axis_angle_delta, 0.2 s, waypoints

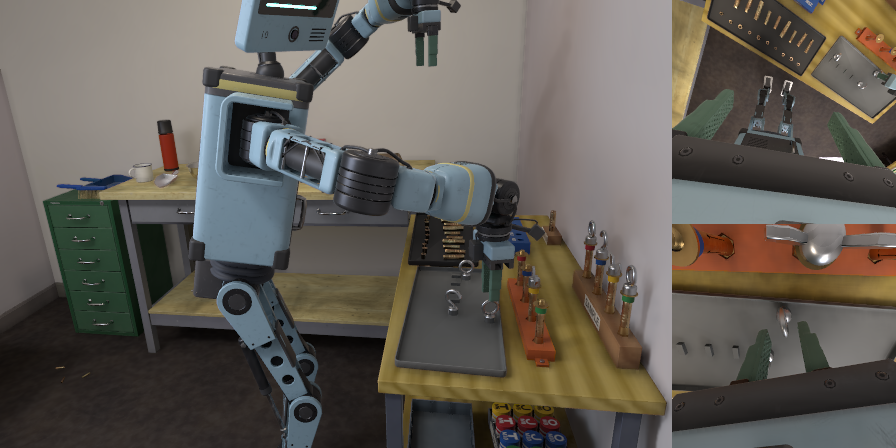R 468 -417 76, 0 0 -100, -5 -100 0, 32. L 453 26 537, 1 0 -100, 0 -100 0, 110. Base. Camera 71 -1334 558, 8 95 -31, 99 -10 -6

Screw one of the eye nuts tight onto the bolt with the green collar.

right position: 0.0 0.0 -3.9; rotation: -0.37 0.04 0.93 0.8
left position: 0.0 -0.1 0.0; rotation: -0.53 -0.85 -0.04 0.7
base: 0.0 0.0 0.0
